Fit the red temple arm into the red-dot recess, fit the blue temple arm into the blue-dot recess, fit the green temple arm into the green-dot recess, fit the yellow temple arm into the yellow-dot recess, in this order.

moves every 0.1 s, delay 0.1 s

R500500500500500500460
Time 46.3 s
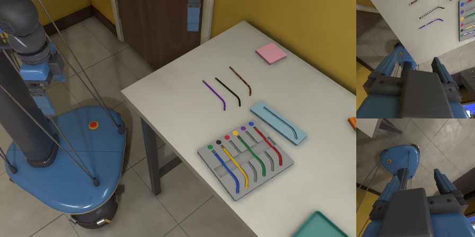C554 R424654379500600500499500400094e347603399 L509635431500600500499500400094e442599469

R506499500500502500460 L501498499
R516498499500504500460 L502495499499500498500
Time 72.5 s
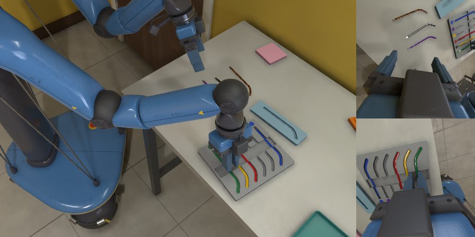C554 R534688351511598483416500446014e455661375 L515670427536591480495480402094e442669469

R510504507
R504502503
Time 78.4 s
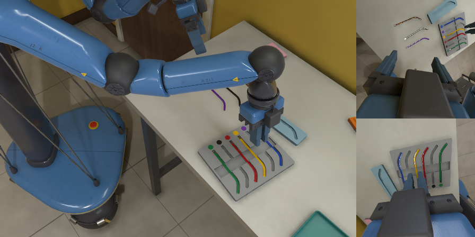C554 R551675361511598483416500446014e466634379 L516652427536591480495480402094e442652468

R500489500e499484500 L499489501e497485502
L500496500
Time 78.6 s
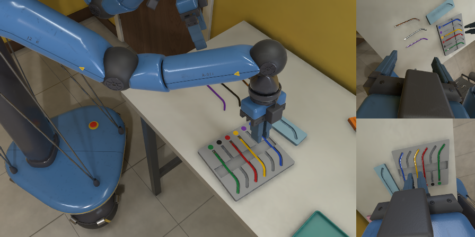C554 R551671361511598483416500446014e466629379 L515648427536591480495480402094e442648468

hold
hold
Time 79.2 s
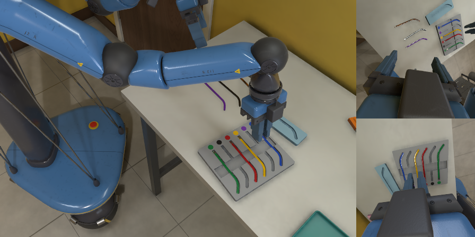C554 R551671362511598483416500446014e466628380 L516648427536591480495480402094e442647469

hold
hold
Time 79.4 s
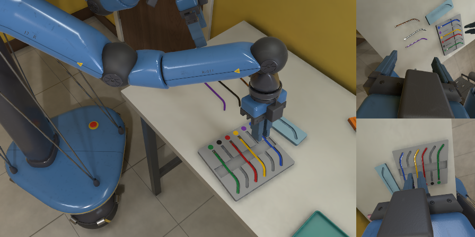C554 R551670362511598483416500446014e466628380 L515648427536591480495480402094e442647469

hold
hold
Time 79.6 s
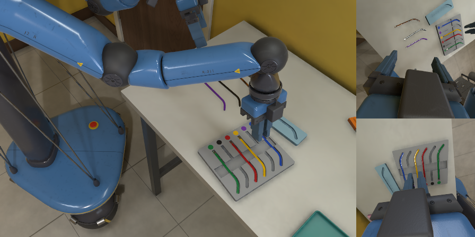C554 R551670362511598483416500446014e466628380 L515648427536591480495480402094e442647469

R499499500
hold
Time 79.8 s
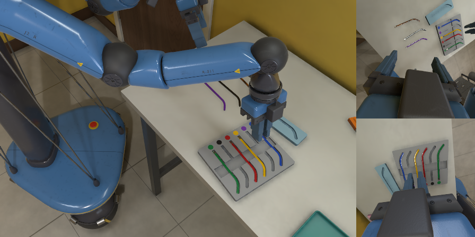C554 R551670362511598483416500446014e466628380 L515648427536591480495480402094e442647469

hold
hold
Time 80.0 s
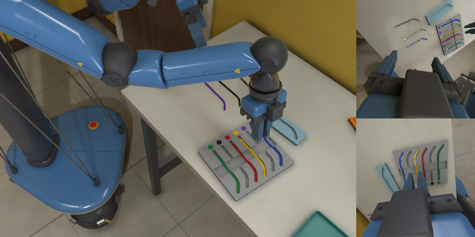C554 R551670362511598483416500446014e466628379 L515648427536591480495480402094e442647469

done
